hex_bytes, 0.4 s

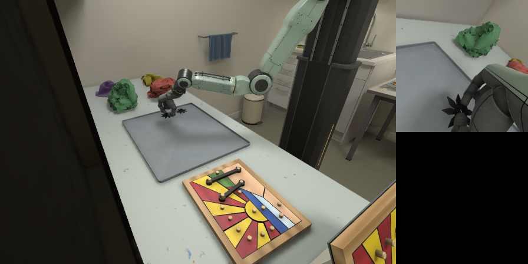R -176 513 1010, -3 100 2, -73 -4 68, 8, tips 23 37 128, 24 73 130, 8 54 76, -13 51 68. Base. Camera 566, -1 53 85, 100 2 0

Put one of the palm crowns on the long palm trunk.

93A53D79D7FC80281CFFF800800800800800800800800800800800800800800800
